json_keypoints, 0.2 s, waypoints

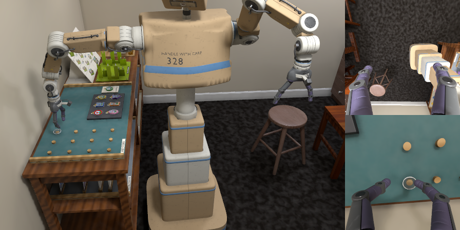R -47 -679 70, 0 1 -100, 98 -19 0, 50, tips 0 -34 146, 0 33 147. L 359 387 385, 0 0 -100, 0 -100 0, 126, tips 0 75 146, 0 -74 147. Base. Camera 1364 -204 1070, -81 8 -58, 11 99 -1
{"right": {"points": [-47.7, -679.7, 189.6, -81.5, -672.1, 69.5, -12.9, -685.4, 69.7], "thumb": [0.0, -33.7, 146.0], "index": [0.0, 32.8, 146.6]}, "left": {"points": [358.9, 386.5, 505.2, 358.5, 313.7, 385.1, 358.6, 459.8, 385.3], "thumb": [0.0, 74.5, 146.0], "index": [0.0, -74.1, 146.5]}, "base": [0.0, 0.0, 0.000]}

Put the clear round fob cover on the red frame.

{"right": {"points": [-31.3, -700.8, 175.8, -66.1, -694.7, 55.8, 2.9, -707.4, 55.7], "thumb": [0.0, -33.9, 146.1], "index": [0.0, 33.1, 146.7]}, "left": {"points": [358.8, 386.8, 505.1, 358.6, 313.8, 385.0, 358.7, 459.9, 385.1]}, "base": [0.2, 0.0, 0.000]}
